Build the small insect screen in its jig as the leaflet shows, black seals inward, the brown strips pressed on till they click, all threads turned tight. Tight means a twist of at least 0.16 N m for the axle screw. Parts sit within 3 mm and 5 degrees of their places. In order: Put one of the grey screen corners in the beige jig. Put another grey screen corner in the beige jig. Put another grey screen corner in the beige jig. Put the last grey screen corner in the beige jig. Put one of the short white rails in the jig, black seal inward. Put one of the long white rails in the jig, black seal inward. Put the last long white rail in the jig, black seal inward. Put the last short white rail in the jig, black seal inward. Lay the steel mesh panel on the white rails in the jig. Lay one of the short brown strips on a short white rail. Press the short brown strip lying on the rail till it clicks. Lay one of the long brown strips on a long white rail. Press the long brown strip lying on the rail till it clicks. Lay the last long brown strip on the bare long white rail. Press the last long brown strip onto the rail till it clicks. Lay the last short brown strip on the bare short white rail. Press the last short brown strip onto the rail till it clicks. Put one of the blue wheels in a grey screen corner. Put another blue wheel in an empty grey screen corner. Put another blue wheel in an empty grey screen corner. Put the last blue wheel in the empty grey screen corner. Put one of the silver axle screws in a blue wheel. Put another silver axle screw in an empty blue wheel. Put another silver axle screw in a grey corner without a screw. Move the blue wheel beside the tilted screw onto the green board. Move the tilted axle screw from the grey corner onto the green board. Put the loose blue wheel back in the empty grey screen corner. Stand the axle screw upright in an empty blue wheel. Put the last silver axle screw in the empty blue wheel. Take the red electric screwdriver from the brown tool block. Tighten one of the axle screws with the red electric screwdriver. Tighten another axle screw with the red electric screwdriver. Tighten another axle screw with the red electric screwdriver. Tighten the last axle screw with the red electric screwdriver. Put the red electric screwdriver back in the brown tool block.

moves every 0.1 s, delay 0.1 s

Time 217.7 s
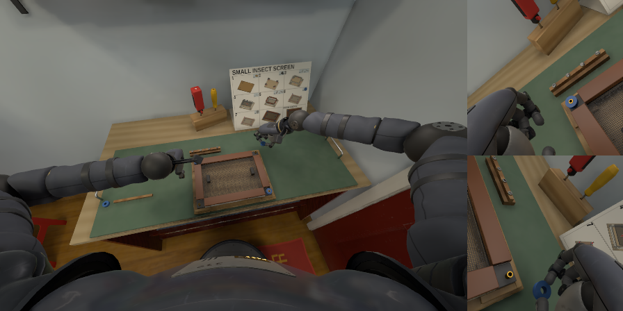C555 R534644365500600500422500562009t518529607i518563608m506545563r490543556l478542551e607565301 L447636327500600500522500402017t517476606i517431608m507456574r490460566l479461560e378578277 E500555

R485504489500494501500 L449497491500485500500
R494503496 L449497489500486500500
L449497487500486500500
L450496485500485500500
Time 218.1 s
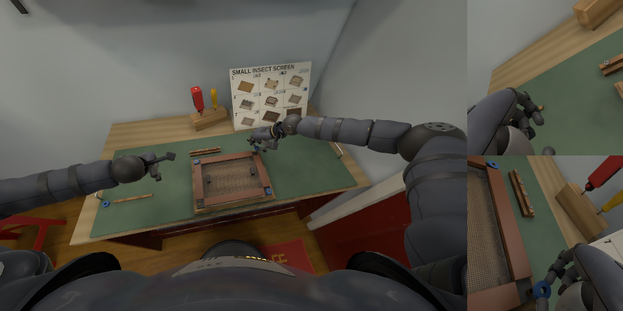C555 R528646361500600500417500556009t518529607i518563608m506545563r490543556l478542551e605566302 L422635322500600500546500411017t517476606i517431608m507456574r490460566l479461560e366566257 E500555

L450496483500486500500
L451497481500486501500
L452497479499486501500
L452497477499486500500
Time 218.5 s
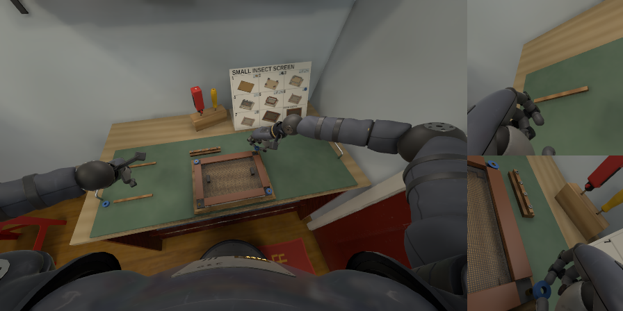C555 R528646361500600500417500556009t518529607i518563608m506545563r490543556l478542551e605566302 L400633314500600500564500423017t517476606i517431608m507456574r490460566l479461560e362555241 E500555

L453497476500486500500
L454497474500486500500
L457497473500487500500e504478469
L463498472500489500500
